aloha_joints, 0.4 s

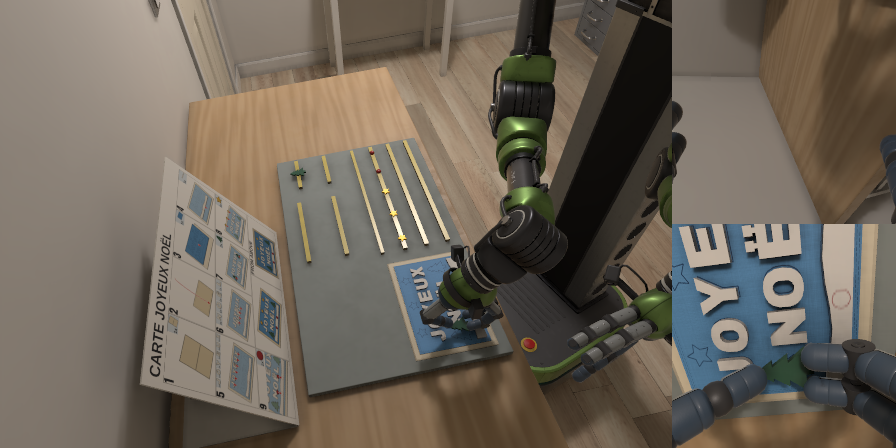R joints -48 37 64 -38 -84 -114, 556 197 33, 2 -1 -100, -94 34 -2, 20, tips 0 -19 129, 12 18 130, -12 19 130. L joints 35 -10 134 18 -99 -31, 492 371 144, 94 -5 -34, -34 2 -94, 126, tips 0 75 145, 12 -74 147, -12 -74 147. Torso joints 611. Base. Camera 869 469 776, -25 -61 -76, -88 47 -9
[0.613, -0.181, 2.345, 0.318, -1.729, -0.543, 1.00, 0.000, 0.075, 0.145, 0.012, -0.074, 0.147, -0.012, -0.074, 0.147, -0.833, 0.646, 1.119, -0.666, -1.474, -1.992, 0.16, 0.000, -0.019, 0.129, 0.012, 0.018, 0.130, -0.012, 0.019, 0.130, 0.611, 0.000, 0.000, 0.000]

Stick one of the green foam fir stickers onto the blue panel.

[0.613, -0.181, 2.345, 0.318, -1.729, -0.544, 1.00, 0.000, 0.075, 0.145, 0.012, -0.074, 0.147, -0.012, -0.074, 0.147, -0.846, 0.673, 1.064, -0.670, -1.456, -1.961, 0.14, 0.000, -0.018, 0.129, 0.012, 0.017, 0.129, -0.012, 0.017, 0.130, 0.611, 0.000, 0.000, 0.000]
